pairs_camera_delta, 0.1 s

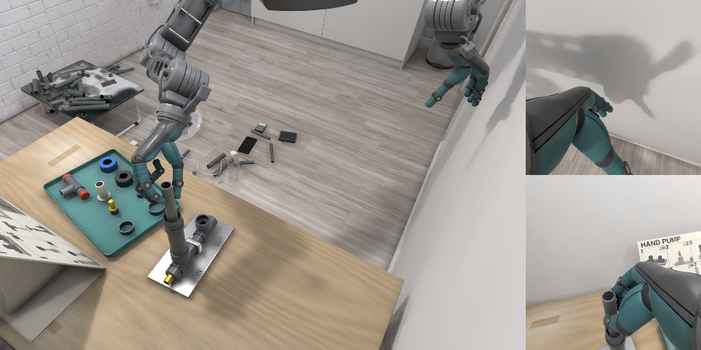R -176 38 680, 28 95 15, -84 32 -44, 14, tips 15 33 124, 23 62 125, 6 61 125, -11 43 56. L 428 -166 822, -11 69 71, -97 9 -24, 96, tips 15 12 123, 21 -106 124, 4 -106 125, -13 -107 122. Base. Camera 766, 5 -70 -71

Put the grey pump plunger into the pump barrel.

R: position x=-1 y=+14 z=+13 grip=-13 thumb thumb_x=+0 thumb_y=+13 thumb_z=-4 index index_x=-1 index_y=-8 index_z=-3 middle middle_x=+0 middle_y=-7 middle_z=-3 ring ring_x=+0 ring_y=+0 ring_z=+0 | L: position x=+0 y=+0 z=+0 | base forward=+0 left=+0 turn_left=+0.0
